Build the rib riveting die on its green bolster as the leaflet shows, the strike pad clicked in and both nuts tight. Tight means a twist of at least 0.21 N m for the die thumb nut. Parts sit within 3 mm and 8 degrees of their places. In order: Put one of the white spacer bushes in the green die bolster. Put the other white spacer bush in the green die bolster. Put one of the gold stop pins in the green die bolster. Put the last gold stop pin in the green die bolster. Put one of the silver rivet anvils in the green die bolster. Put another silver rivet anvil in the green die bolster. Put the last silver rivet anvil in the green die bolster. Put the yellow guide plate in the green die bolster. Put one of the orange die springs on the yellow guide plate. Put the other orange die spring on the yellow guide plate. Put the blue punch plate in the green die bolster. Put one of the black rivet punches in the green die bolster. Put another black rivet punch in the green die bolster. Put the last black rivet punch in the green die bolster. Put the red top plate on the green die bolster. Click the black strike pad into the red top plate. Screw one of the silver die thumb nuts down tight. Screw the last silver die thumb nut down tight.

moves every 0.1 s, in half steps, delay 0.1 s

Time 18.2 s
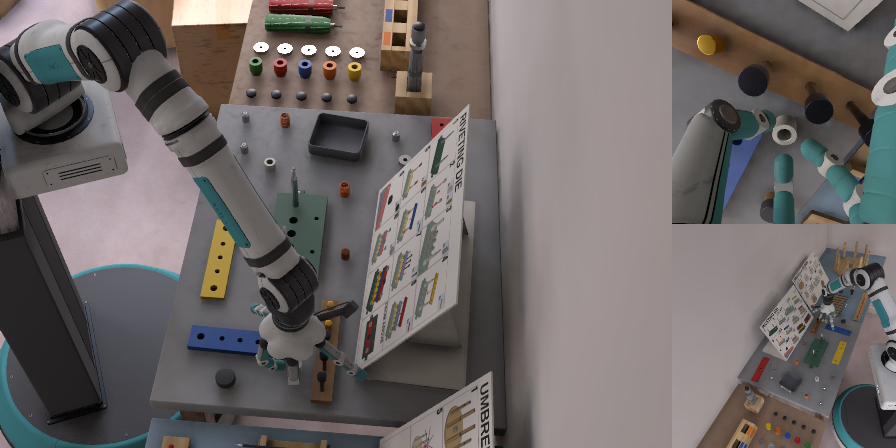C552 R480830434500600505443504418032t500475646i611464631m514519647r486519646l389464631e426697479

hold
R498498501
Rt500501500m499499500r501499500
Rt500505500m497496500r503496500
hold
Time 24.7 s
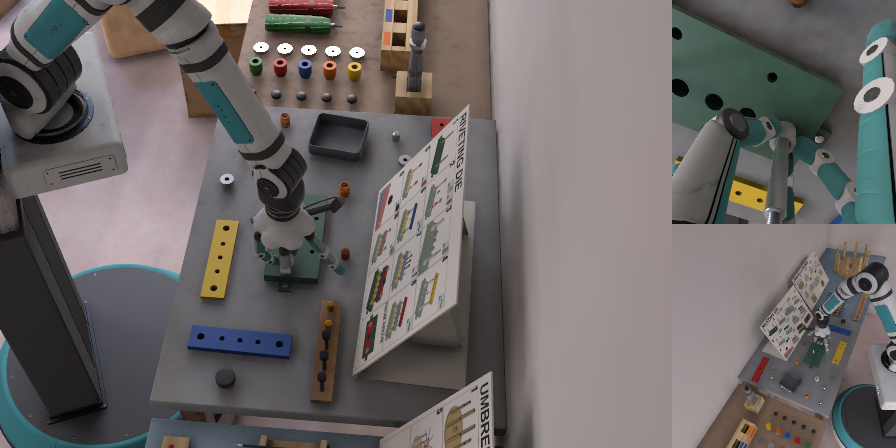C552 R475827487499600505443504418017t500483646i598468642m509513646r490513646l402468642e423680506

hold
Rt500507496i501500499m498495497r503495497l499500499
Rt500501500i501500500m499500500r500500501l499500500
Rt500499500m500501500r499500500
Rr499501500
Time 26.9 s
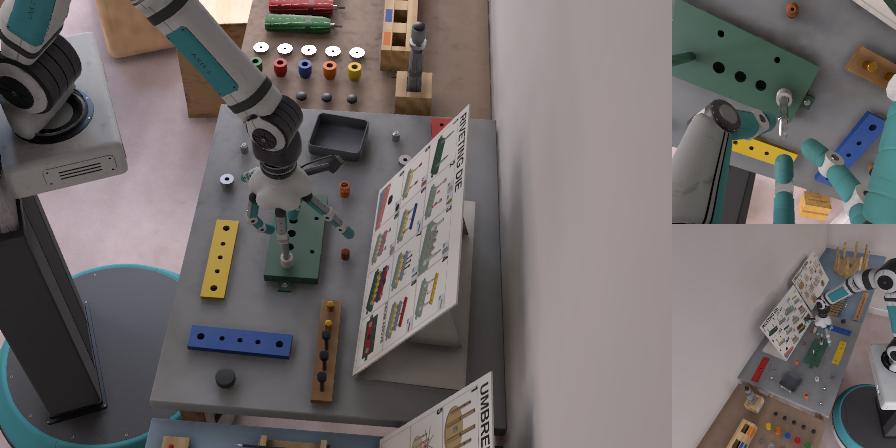C552 R475799488500600500443500418033t500475646i613463629m515520647r485520647l387463629e403667515

R485496577500506500500
R481510601500506500500
R481514613500506500500
R479514618
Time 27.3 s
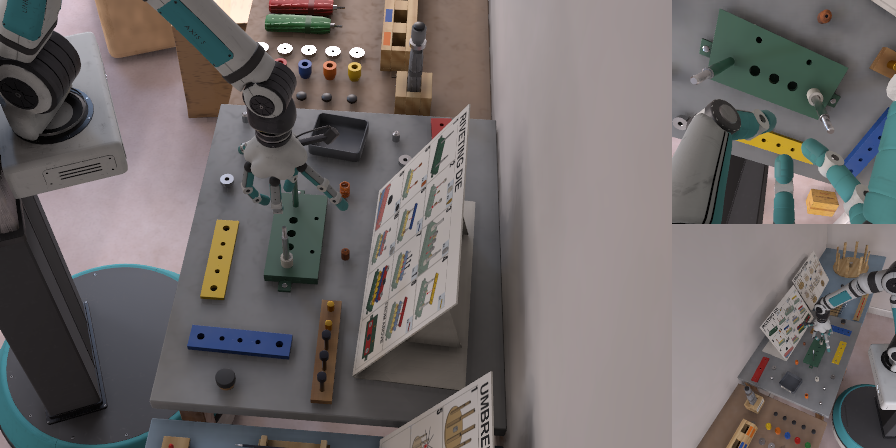C552 R471798506500600499440500420033t500475646i613463629m515520647r485520647l387463629e399665522

R477516619503506501500
R477518619503506501500
R478524616502506499500
R481536606502504499500
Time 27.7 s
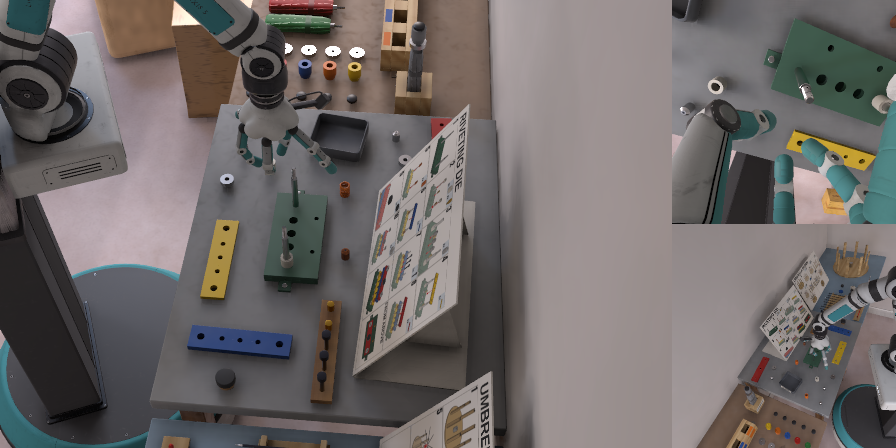C552 R467802531500600499437499422033t500475646i613463629m515520647r485520647l387463629e399665529

R483554587503504501500
R489568564503504501500
R493578539
R496574520
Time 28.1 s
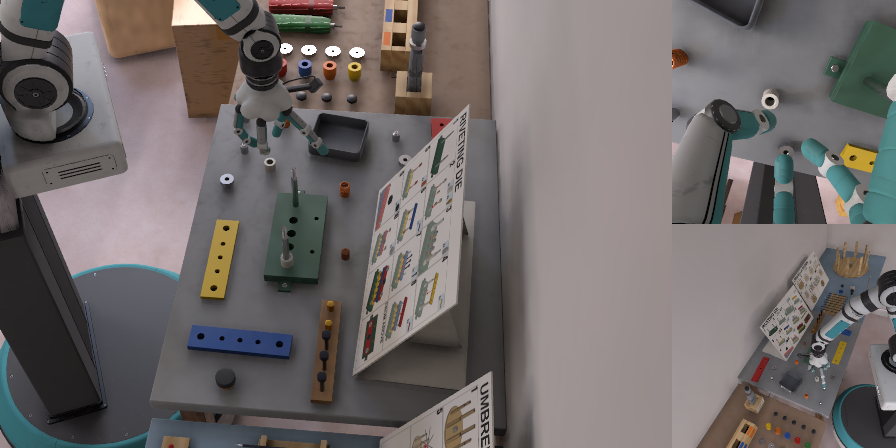C552 R464813548499600499435499424033t500475646i613463629m515520647r485520647l387463629e406668535

R498558505
R497534499
R496514497
hold
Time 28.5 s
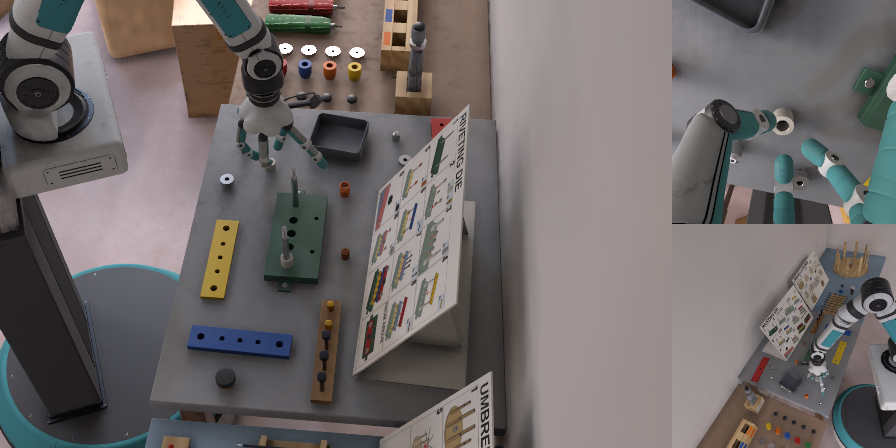C552 R464825550499600500435499424033t500475646i613463629m515520647r485520647l387463629e416673538

hold
R500510500
R500524500
R500528500
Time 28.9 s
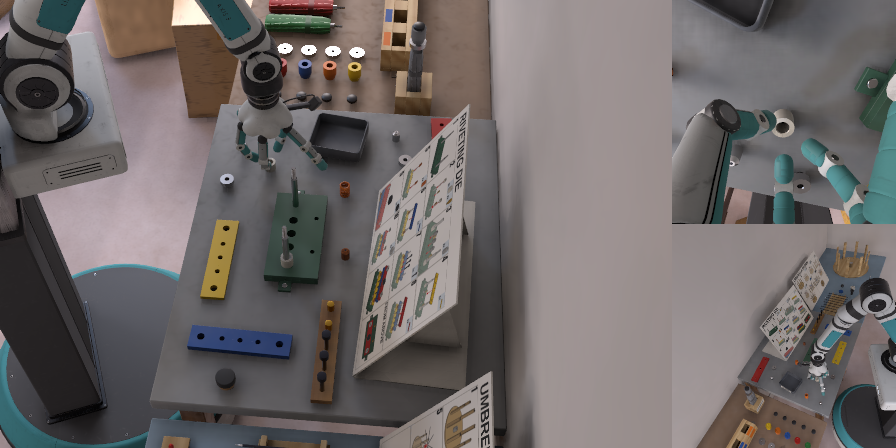C552 R463827551500600500435500424033t500475646i613463629m515520647r485520647l387463629e419675539

R499524498
R497514499
R499504498
hold
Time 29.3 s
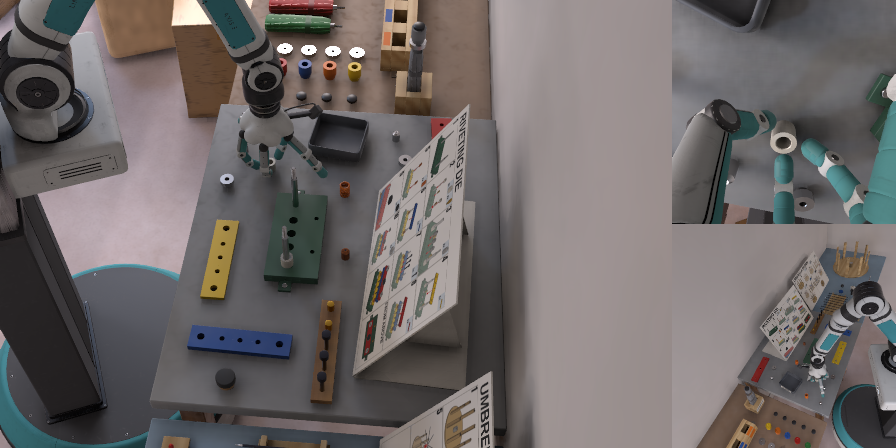C552 R464832551500600500435500424033t500475646i613463629m515520647r485520647l387463629e422677540

Rt500501501m499498500r501498500
Rt500504501m497496500r503496500
Rt500505500m497496500r503496500
Rt500506500m496495500r503496500
Rt500506500m496495500r503496500
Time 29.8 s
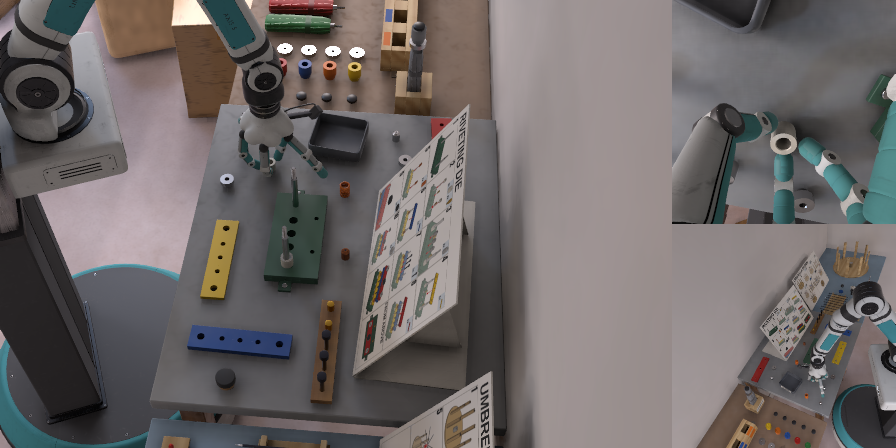C552 R464832551500600500435500424025t500480647i613463629m512517647r488517647l387463629e422677540

Rt500505500m496495500r503496500
Rt500501499m499499499
Rt500506496i499500502m496495496r503496497l501500502
Rt500512493i497501503m494491494r506492494l503501503
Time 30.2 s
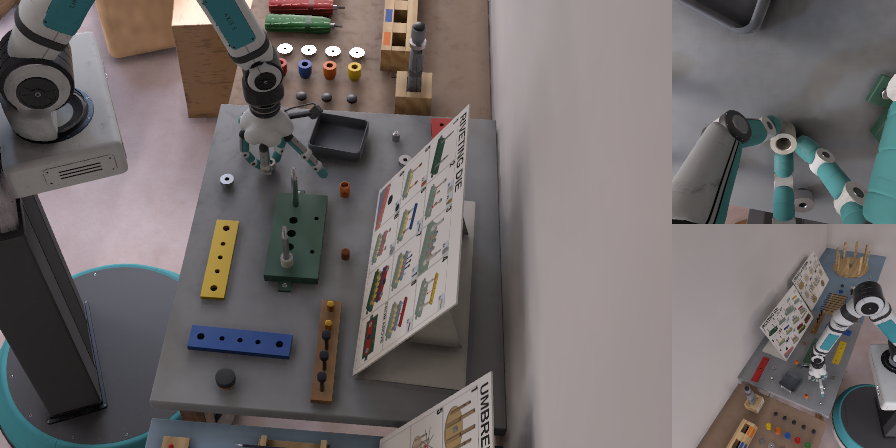C552 R464832551500600500435500424019t500482647i613463629m510514648r489514648l387463629e422677540

Rt500515491i494502505m492489492r508490492l506502505
Ri494502505r507490493l506502505
Rt500514492i494502505l506502505
Ri494502505l506502505
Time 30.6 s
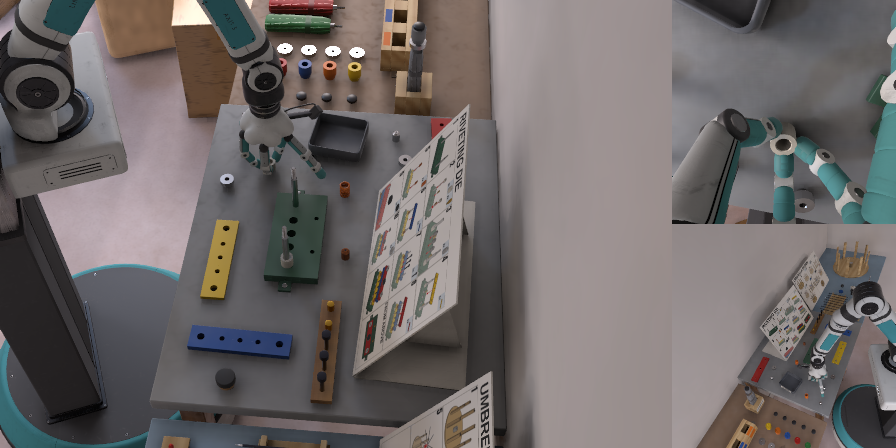C552 R464832551500600500435500424017t500484646i607465634m509513646r490514646l393465634e422677540

Ri494502504m493489494l506502504
R499496498i494502504l506502504
R499484498i494502504l506502504
R499466498i493502504m493489493l507502504
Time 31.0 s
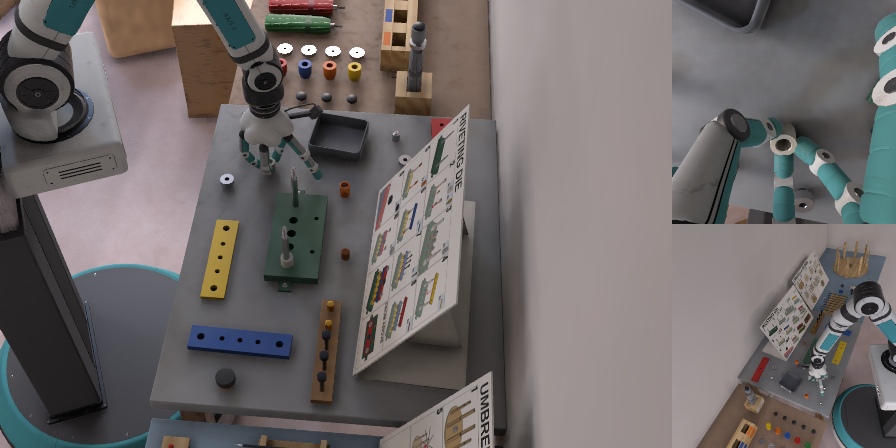C552 R464831551500600500435500424017t500484646i600467639m509513647r490514646l400468639e421676540

R501444493i493502504l507502504
R504428485i493502504l507502504
R512420470
R521420453
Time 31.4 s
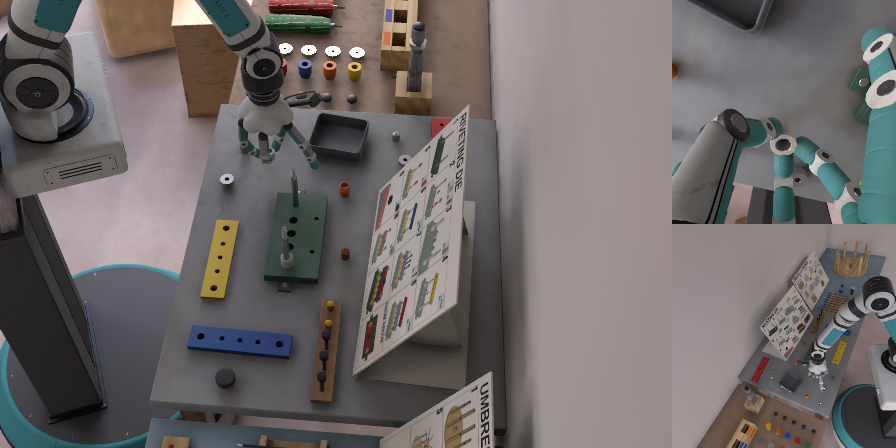C552 R464819549500600500435500424017t500484646i592470644m509513647r490514646l408470644e410669535

R531426437
R535434427
R537440423
R534446425
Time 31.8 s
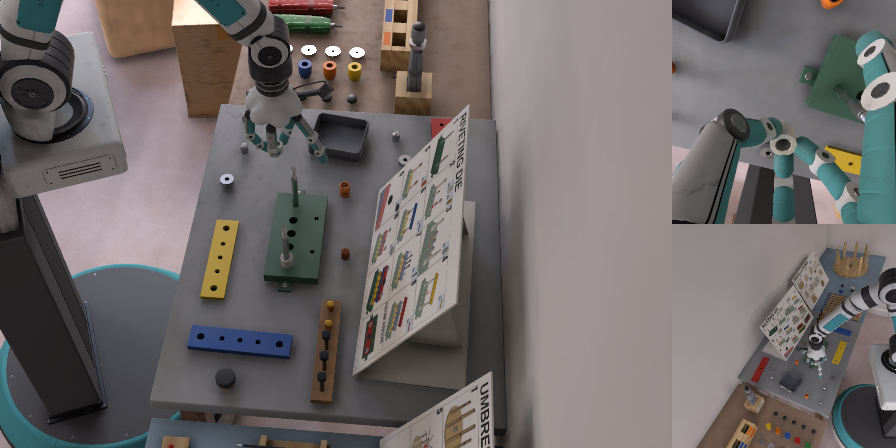C552 R471804535500600501435500424017t500484646i590470645m509513647r490514646l410470645e402666529

R529458438
R521472453
R512494471
R504512487
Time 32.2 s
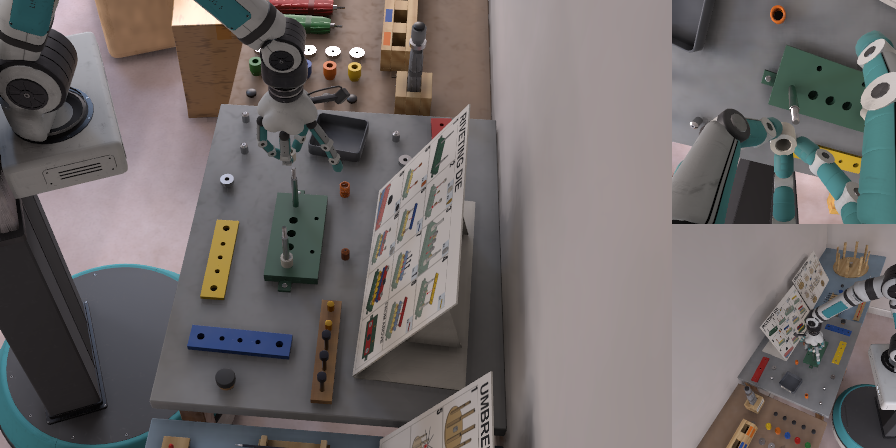C552 R477796523500600500435500424017t500484646i590470645m509513647r490514646l410470645e402666526

R502512495t500513493i499501500m494488493l501501500
hold
hold
R497498499
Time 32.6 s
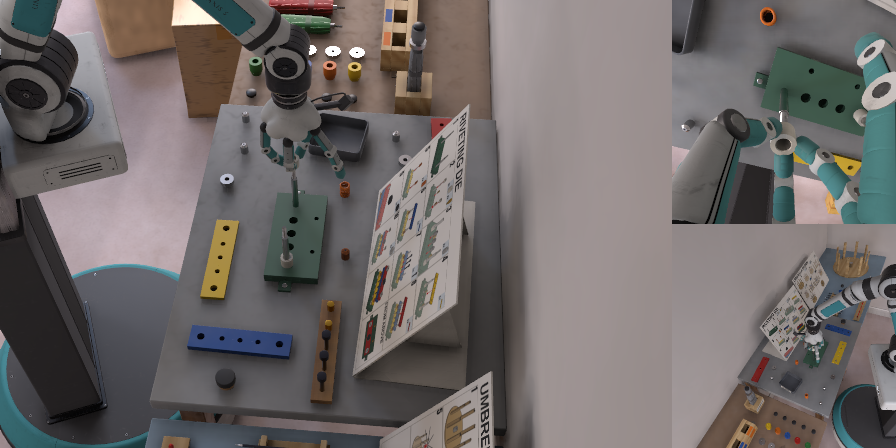C552 R478798522500600500435500424017t500483646i589471645m510513647r490514646l411471645e403666526

hold
R499502498
R499506498
R499514498
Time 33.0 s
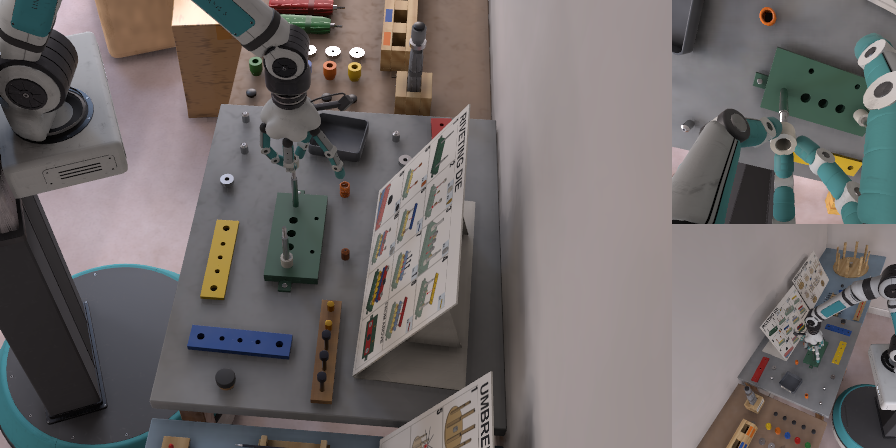C552 R478799522500600500435500424017t500483646i589471645m510513647r490514646l411471645e404666526

R497524499
R497534499
R499536498
R497530499
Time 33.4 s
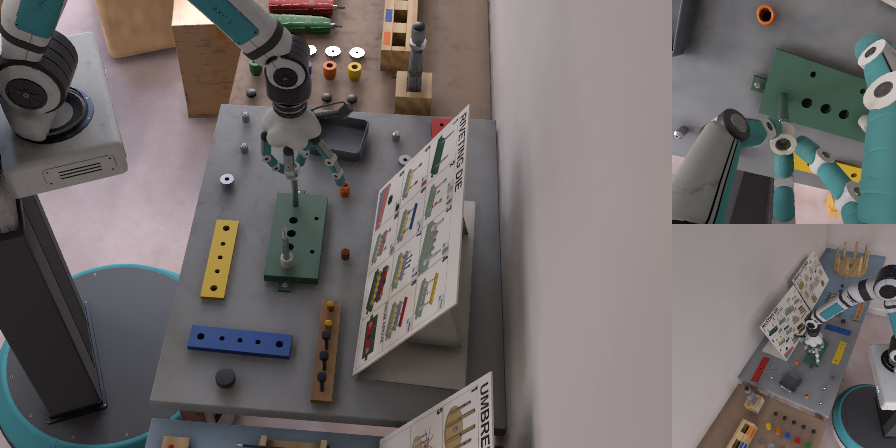C552 R478805522499600500435500424017t500483646i589471645m510513647r490514646l411471645e409668525

R497520499
R497510499
hold
hold
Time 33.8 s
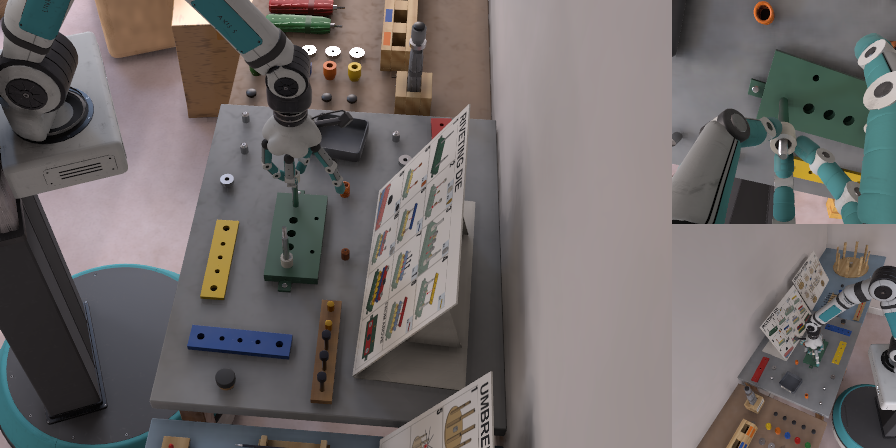C552 R478808522500600500435500424017t500483646i589471645m510513647r490514646l411471645e411669525

hold
R497512499
R497530499
R499546498
R499554498
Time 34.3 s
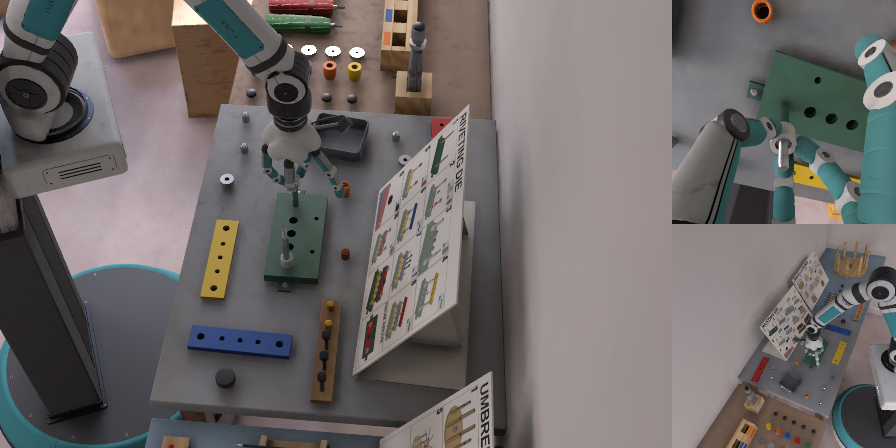C552 R478814522500600500435500424017t500483646i589471645m510513647r490514646l411471645e415672525

R497556499
R497552499
R497540499
R497526499
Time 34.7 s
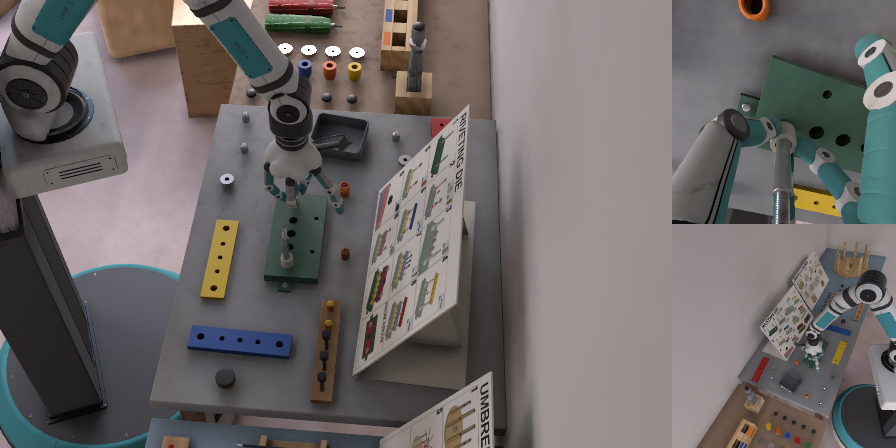C552 R478826522499600500435500424017t500483646i589471645m510513647r490514646l411471645e423677525

R499512498
Rm493489493r506491495
hold
hold
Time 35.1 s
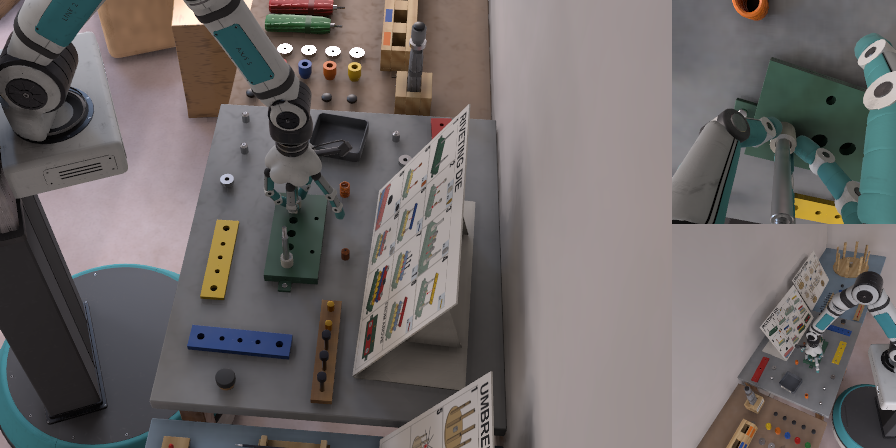C552 R478827522500600500435500424017t500483646i589471645m510513647r490514646l411471645e424678524

Rt500511495m495491495r504493496
Rt500504498m498497498r502498498
Rt500499500m501500500r500501500
R498498501m500501500
Rm501501500r500501500
Rt500499500r499501500
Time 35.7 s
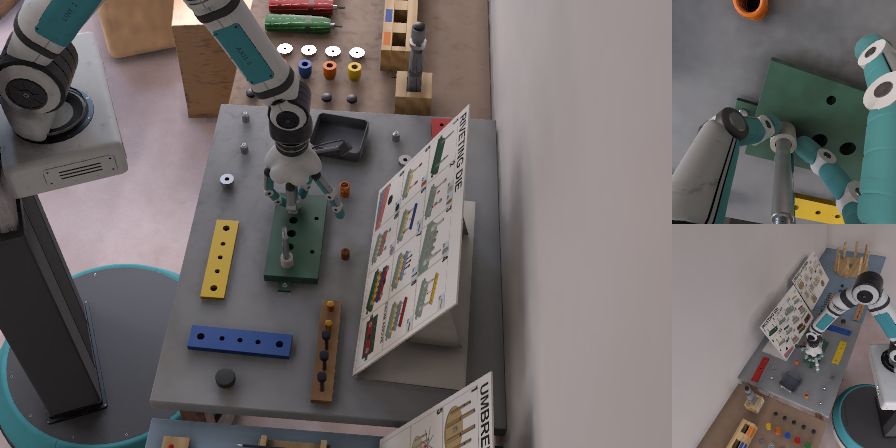C552 R478827522500600500435500424021t500481647i589471645m511515647r489515646l411471645e424678525

Rt500497499m502502499r498502499
R499498498t500493500i508497496m504506500r496505500l492497496
Rt500495500i513496492r497504500l487496492
Ri513496492m502504500l487496492
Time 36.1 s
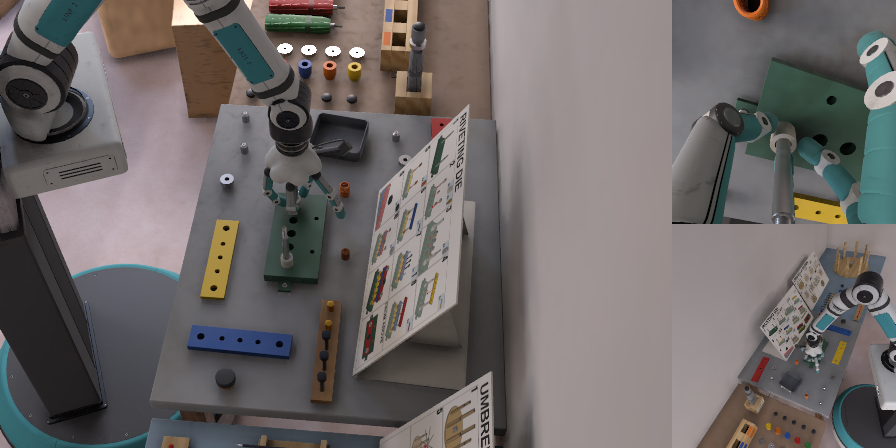C552 R478827522500600500435500424029t500477646i593470643m513518646r487518646l407470643e424678525

Ri512496492l488496492
Ri509497494l491497494
R499496498i507497494l493497494
R497478499i506498495l494498495
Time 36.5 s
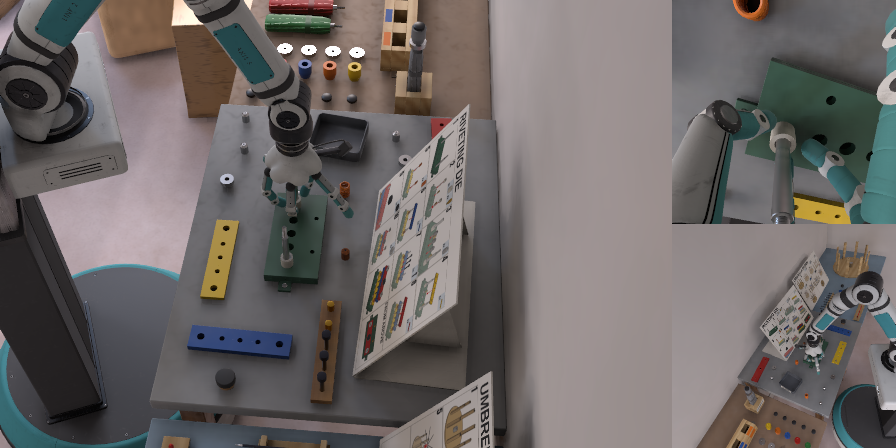C552 R478827522500600500435500424033t500475647i608465633m514520646r486520646l392465633e424678524

R497456499
R497430499
R497410499
R500400500i501500499
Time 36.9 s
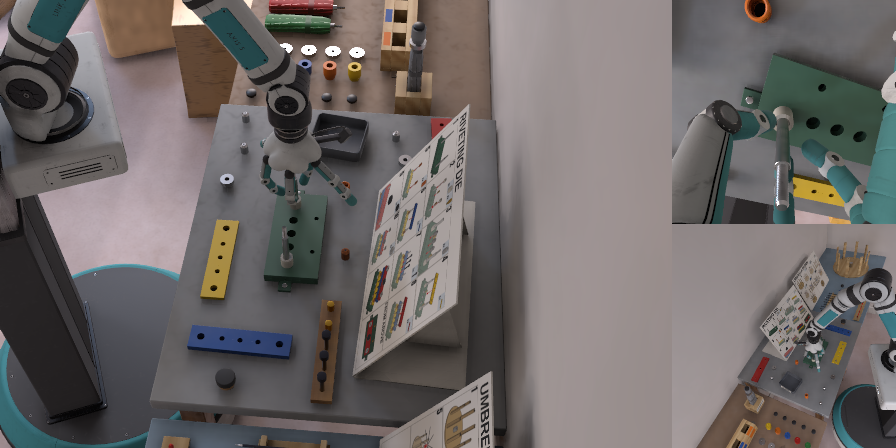C552 R478813522500600500435500424033t500475647i612464630m514520646r486520646l388464630e414671525

R501404497
R506428490500504500500
R512458479500508500500t500502500m500499500r500499500
R527490455501516502500t500505500m498496500r502497500
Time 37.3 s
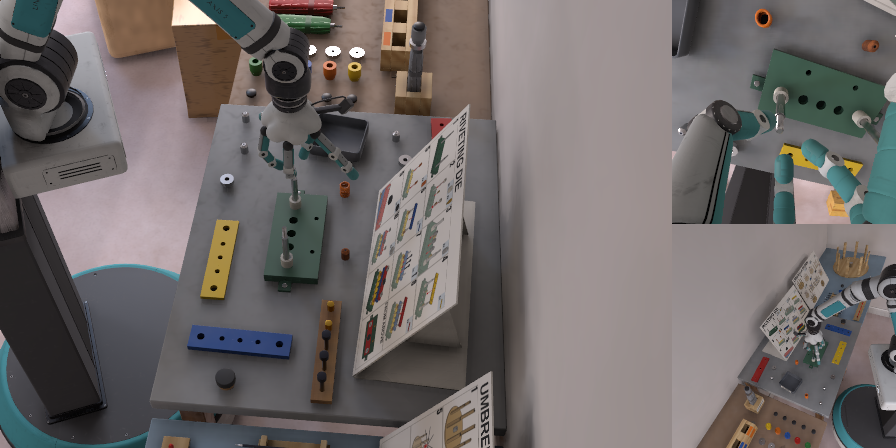C552 R479798520501600500433500426033t500476647i613464629m514520646r486520646l388464630e404666525

R543514434501526502500
R553530415500532500500t500501500m499498500r501499500
R554534403499536498500t500504498i499500501m498497499r502497499l501500501
R548536395499538498500t500501500i500499500m499499500r501500500l499500499
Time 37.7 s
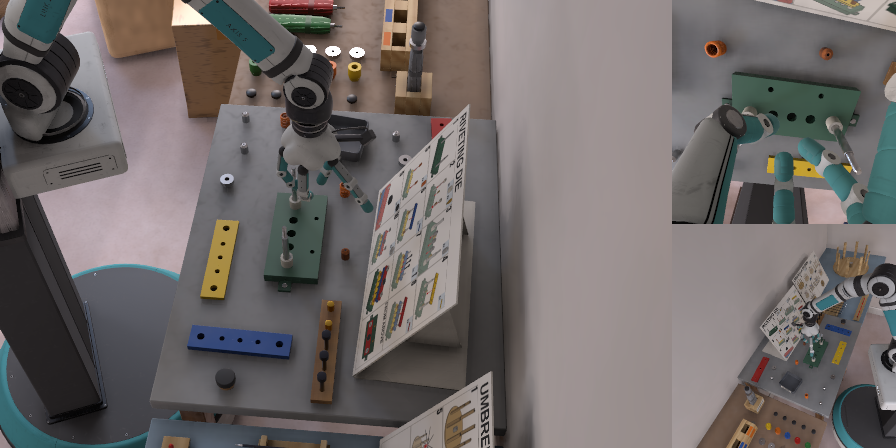C552 R490803503500600501418500443025t500480646i613464629m513517646r487517646l388464630e415672518

R539536391498538501500t500502499i500500501m499499499r501499499l500500499
R527536388498538501500t500505498i496501503m497496498r503496498l503501503
R514536385499540498500t500510495i494502505m495493496r505493496l506502505
R501534386498540496500i492503507
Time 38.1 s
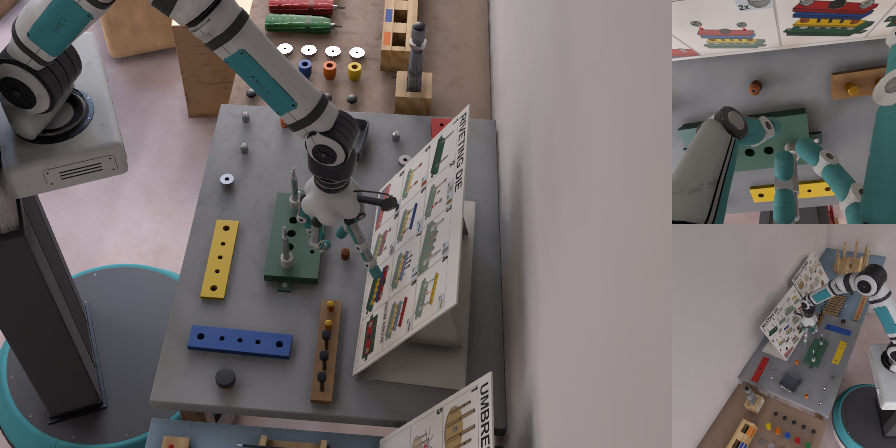C552 R496811479499600501405500469014t500486644i608465634m510513644r491513644l390464632e425681506

R490534386497538499500t500494503i502499498m502503502r498502502l497499497
R488532396497532499500i506498495r496505504
R489530411497528499500
R492530444499518498500
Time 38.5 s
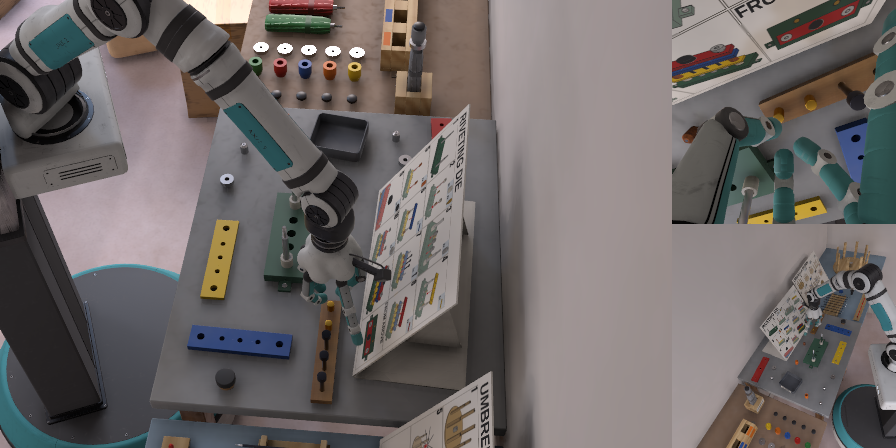C552 R495818457500600501400500494021t500481646i608465633m511515646r489515646l388464629e428689495

R495530473499510498500i504499496
R498518492i503499497
Ri503499497
R496498502
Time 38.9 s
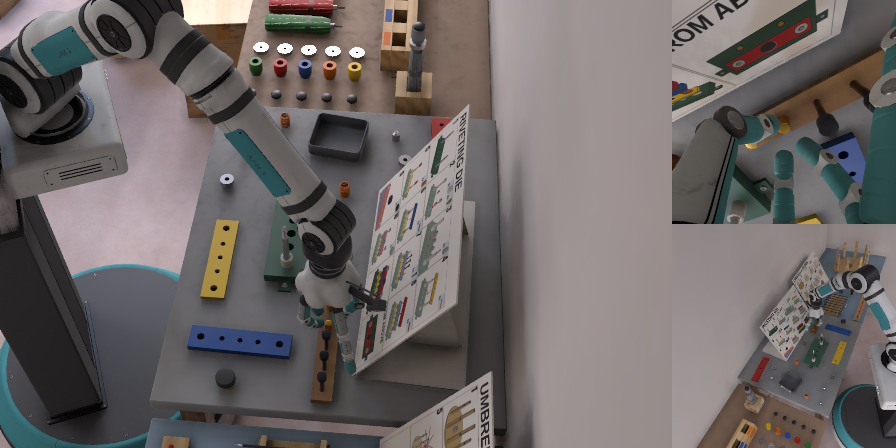C552 R494823453500600500400500498023t500481647i610464632m511515646r488516647l387464629e430692492

hold
Ri503499497
hold
R498496501
R496496502
R496496502
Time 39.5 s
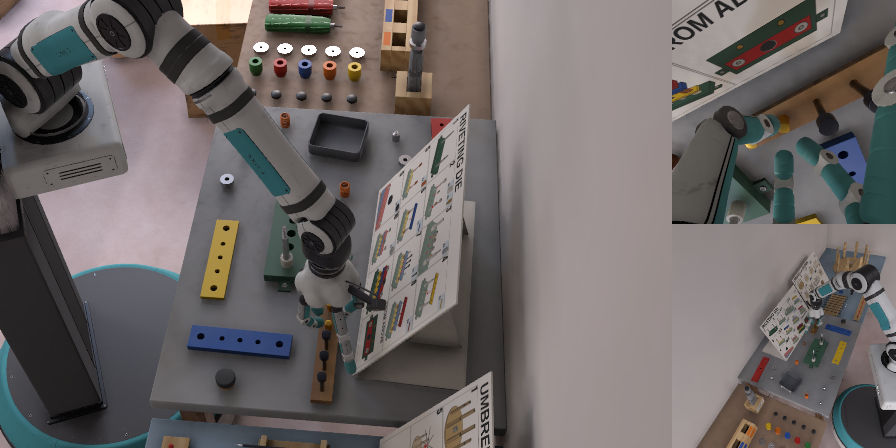C552 R494823453500600500400500498023t500481647i611464631m511515646r488516647l387464629e429691492

hold
hold
R498510501
R498522501
R498528501
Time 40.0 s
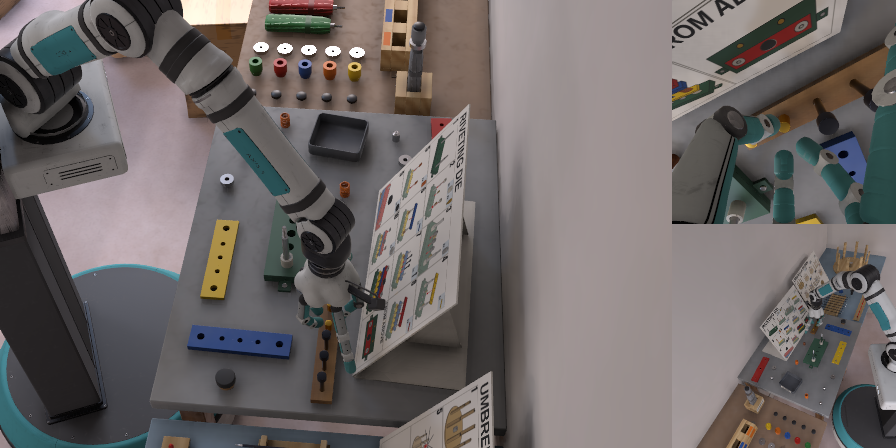C552 R494824453500600500400500498023t500481647i611464630m511515646r488516647l387464629e430693492

R498524501t500502500i501500499m499499500r501499500
R498514501t500505500m497497500r503496500
R498504501t500505500
Rt500505500i502499498m497496500r503496500
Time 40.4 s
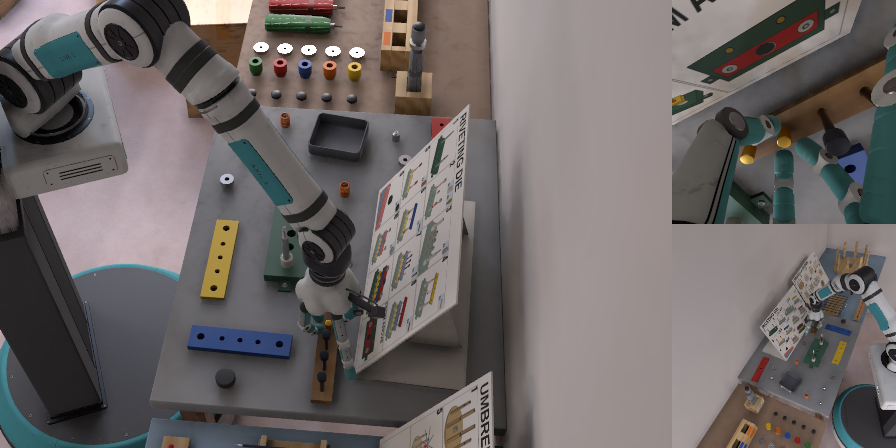C552 R494829453500600500400500498018t500484647i610464631m510514646r490514647l387464629e432695491

Rt500505500m498496500r503495500
Rt500505500m498496500r503496500
Rt500501500m500499500r504495500
Rt500504497i501500499m498497498r503497497l501500501
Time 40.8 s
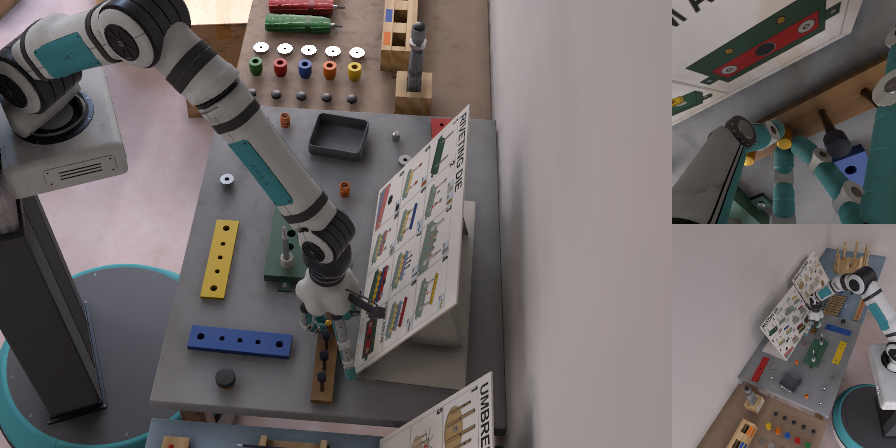C552 R494829453500600500400500498010t500488648i611464631m508511647r492511648l387464629e432695491

Rt500509495i498501502m495494496r504494495l505501504
Rt500511493i495502505m494494495r505493494l506502505
Rt500508495i493502506m496495496r504494495l506502505
Ri493502506l506502505
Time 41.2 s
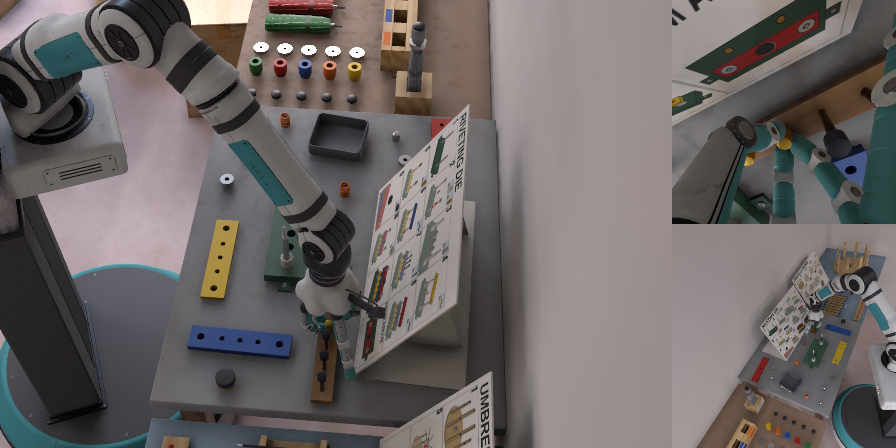C552 R494829453500600500400500498008t500489646i608465634m507511646r493510647l392465633e432695491

Ri494502505l506502505
Rt500508496l506502504
R498494501i497501502r505494496l506502504
R498480501m496494497l506502504
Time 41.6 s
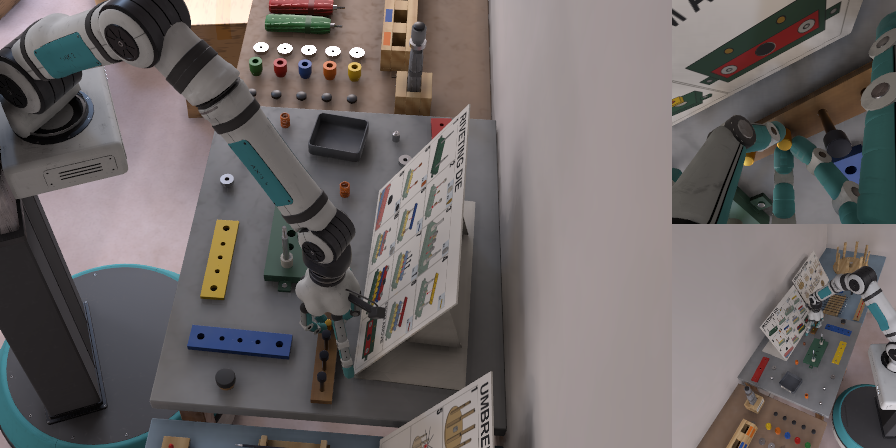C552 R494829453500600500400500498009t500488646i601467639m508511646r493510646l399467638e432695491

R496462502l507502504
R498448505500498500500t500509495m495494496r505493496l507502504
R503442514l507502504
R513454538500494500500m495493496l505502503
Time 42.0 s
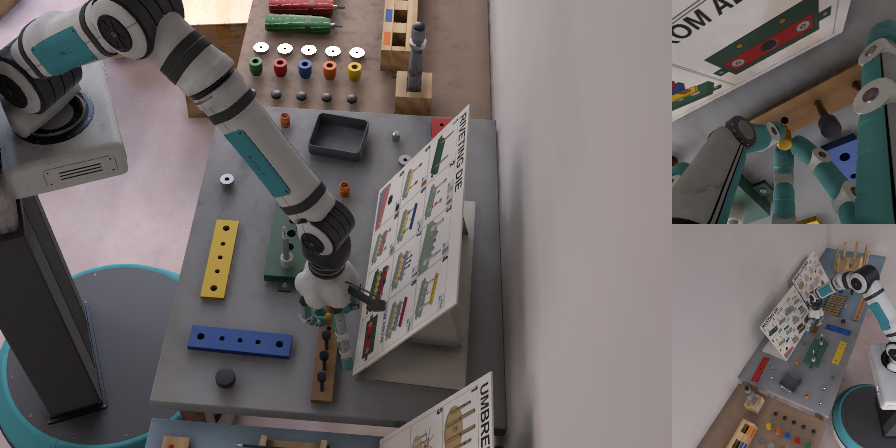C552 R494821454500600500400500497008t500489646i597468642m507511646r493510647l407469643e428690494

R519472564500490500500r506493495
R521490590500484500500
R514502607500482500500t500510494m495493495
R487510612500480500500r506492495
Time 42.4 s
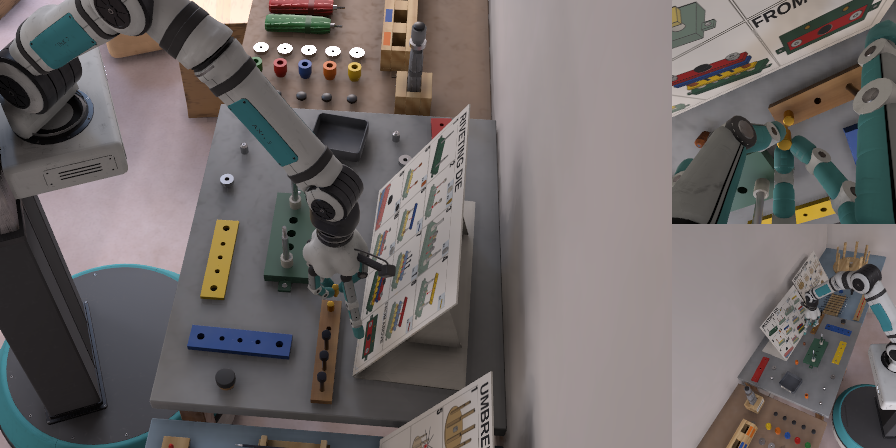C552 R499816469500600500401500488008t500489646i597468642m507511646r493510647l410471645e429686502

R458512604500480500500
R442510585500482500500m495492495r506492494
R442510567502486499500
R459518543503492501500
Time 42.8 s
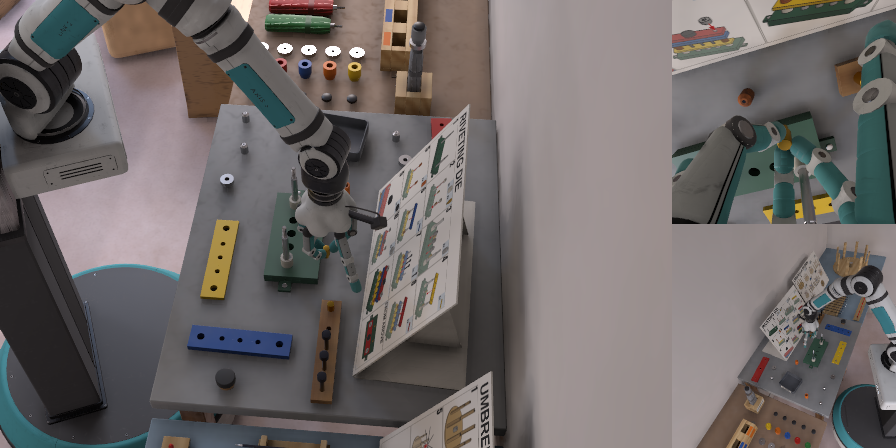C552 R492819488500600499403500476008t500489646i597468642m507510646r493510647l411471645e426681510

R479524522501496502500
R492518506
hold
hold
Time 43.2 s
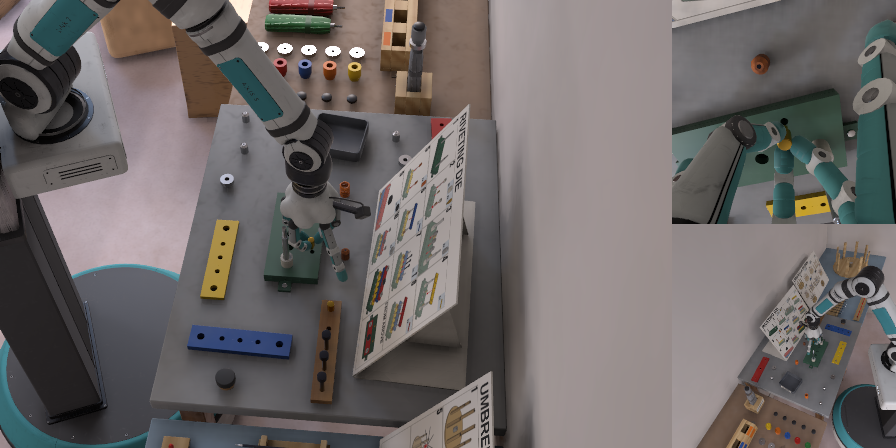C552 R486823494500600500404500472008t500489646i597468642m508510646r493510646l411471645e426680512

hold
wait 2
R499500498
hold
hold
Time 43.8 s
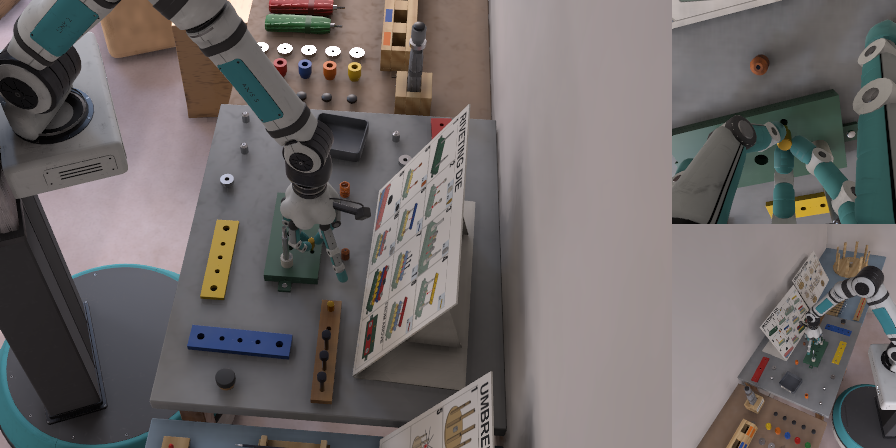C552 R486823494500600500404500472008t500489646i597468642m508510646r493510646l411471645e426680511

hold
R500502500
R501504502
R500508500
R498508501
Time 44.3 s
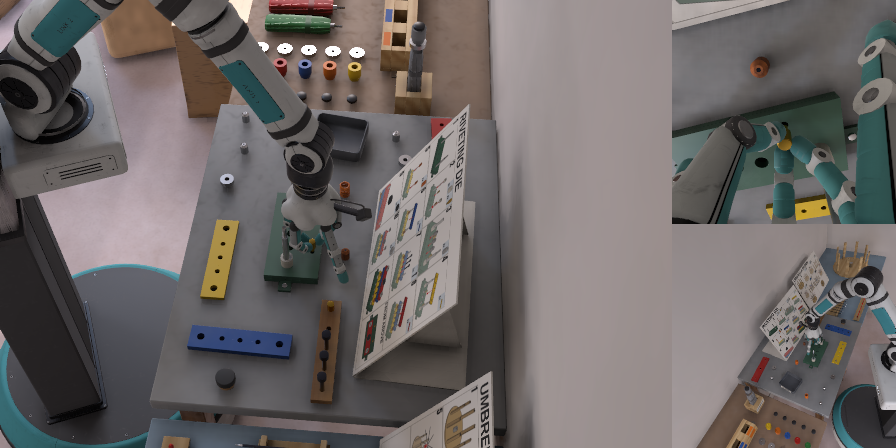C552 R487824494500600500404500472008t500489646i597468642m508510646r493510646l411471645e427681511

R497510499
R498510501
R497510499
R498508501
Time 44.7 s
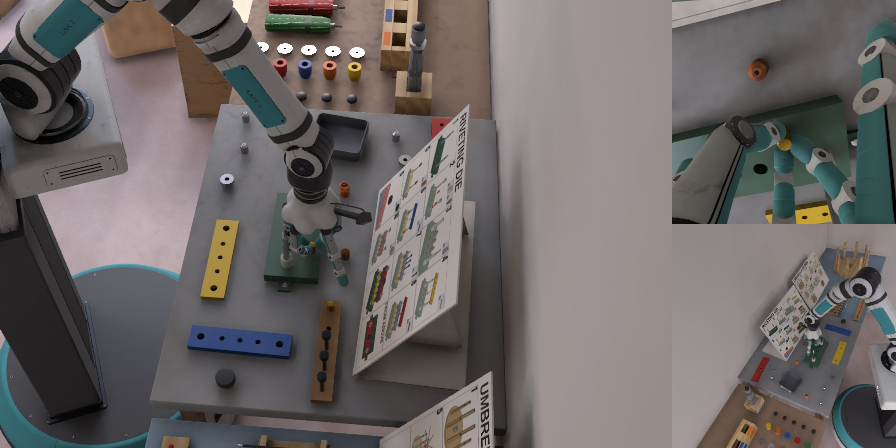C552 R487827494500600500404500472008t500489646i597468642m508510646r493510646l411471645e428683511

R498506501
hold
R499498498
hold
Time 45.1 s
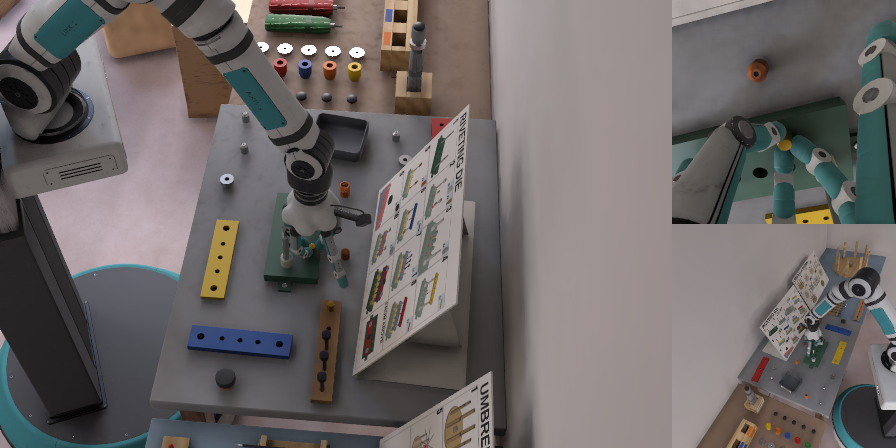C552 R487828494500600500404500472008t500489646i597468642m508510646r493510646l411471645e429683511

Rt500507496i502499499m495494496r505494496
Rt500502499i501500500m498498499r502498499
Rt500499500m501500500r500501500
Ri499500501m501501500
